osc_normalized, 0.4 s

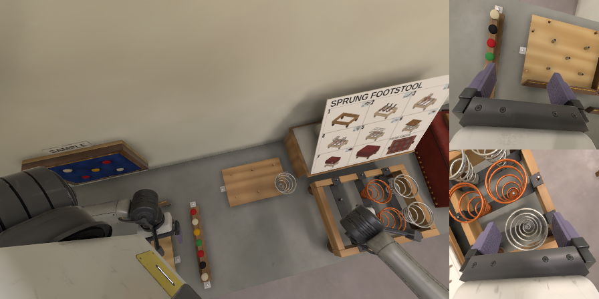R 496 -306 185, 38 -49 -79, -79 -61 0, 94. L 36 155 139, -33 -47 -82, -82 57 0, 94. Base. Camera 201 36 873, 26 23 -94, 66 -75 0

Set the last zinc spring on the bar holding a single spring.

[-0.030, 0.320, 0.302, 0.001, -0.003, 0.096, -1.00, 0.000, 0.000, 0.000, 0.000, 0.000, 0.000, -1.00, 0.000, 0.000, 0.000]
